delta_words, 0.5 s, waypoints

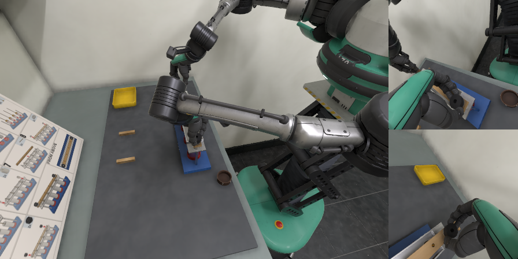R -53 392 632, -1 100 -1, -64 0 77, 22, tips 15 29 124, 23 66 125, 6 66 125, -10 42 56, -22 42 51. L 3 390 359, -1 100 0, -35 0 -94, 23, tips 17 -28 124, 24 -66 125, 6 -65 125, -10 -42 56, -22 -41 51. Base. Camera 551, 0 71 70, 100 0 0

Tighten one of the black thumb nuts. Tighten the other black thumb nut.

R right 0 tipaway 1 cw 12 close 15t503512497i499493498m501494498r500500500l500500500 L right 2 up 2 away 2 cw 12 tipright 1 close 15t498488497i499504499m500504498r500500500l500500500 B500500500
